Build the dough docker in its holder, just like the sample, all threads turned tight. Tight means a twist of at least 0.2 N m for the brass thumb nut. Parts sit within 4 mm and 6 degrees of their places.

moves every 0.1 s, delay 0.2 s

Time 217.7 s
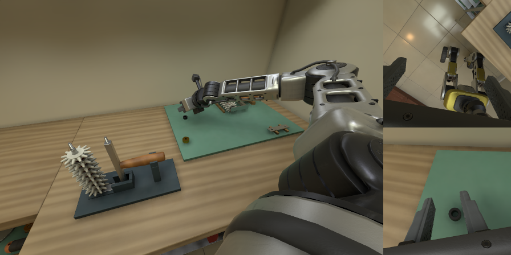C536 R494586399450562561577499563036e580531329 L405494239500600500569500572110e419473176 E454537

hold
R500504500500500500497
R500510500
R500517499
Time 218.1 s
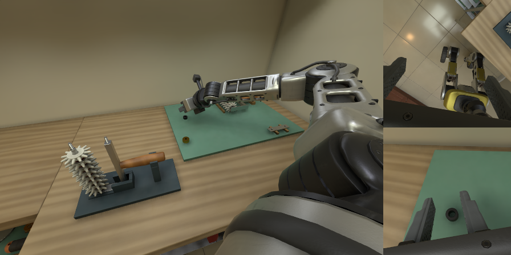C536 R494586399450562561578500563035e580531329 L405494239500600500569500572110e419473176 E454537

R500520499
R500518500
R500513500
R500507500
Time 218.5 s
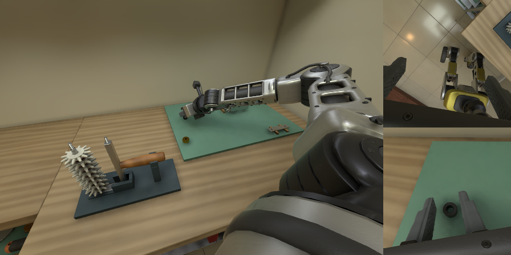C536 R494593399450562561577500563033e578532330 L405494239500600500569500572110e419473176 E454537

R500503500
hold
hold
R500500500500500500481
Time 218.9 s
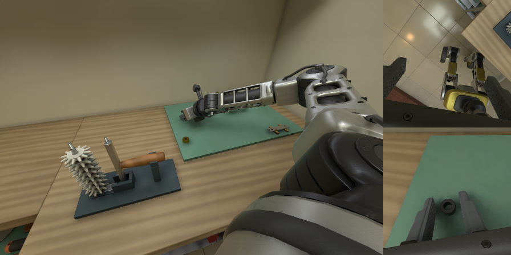C536 R494596399450562561577500563033e577533331 L405494239500600500569500572110e419473176 E454537

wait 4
R500500500500500500493
hold
hold
R500493499
R498484497
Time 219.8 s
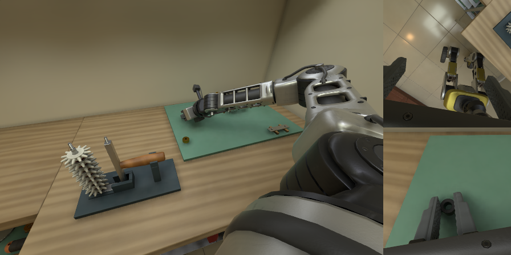C536 R494596399450562561577500563020e577533331 L405494239500600500569500572110e419473176 E454537

R493473488500501500500
R488466478500502500500
R481463466500502500500
R476464457500502500500
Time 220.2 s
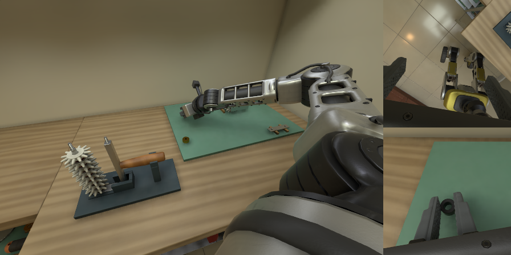C536 R493590397451562561578500563020e579532329 L405494239500600500569500572110e419473176 E454537

R473466452500503500500
R472466450500504500500
R471467449500504500500
R471469448499503500500e469482514
